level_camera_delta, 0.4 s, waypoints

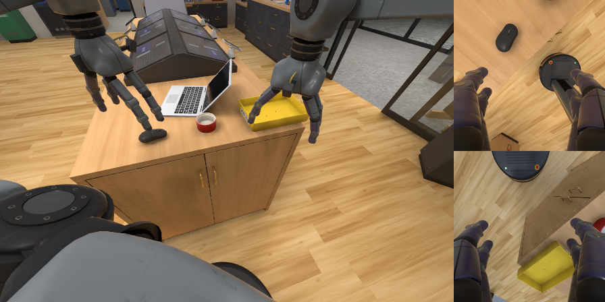R 160 301 379, 0 100 0, -88 0 47, 151, tips 22 -87 176, 22 87 176, -22 87 176, -22 -87 176. L -269 266 390, 0 100 0, 88 0 -47, 151, tips 22 88 176, 22 -88 176, -22 -88 176, -22 88 176. Camera 485, 0 74 67, 100 0 0

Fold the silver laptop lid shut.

R500500500 L573524625485476461500
